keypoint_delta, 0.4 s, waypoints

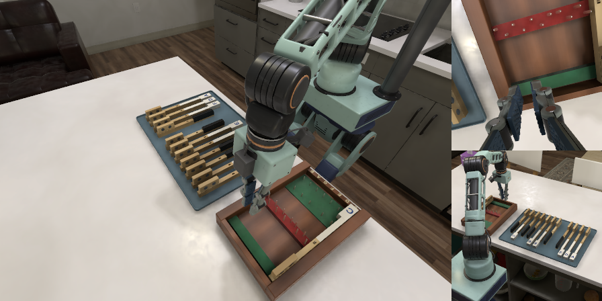R 54 443 271, -5 100 -4, 56 -1 -83, 15. Base. Camera 562, 0 72 69, 100 1 0

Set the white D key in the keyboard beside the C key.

R412499620504501504504501504 B500500500
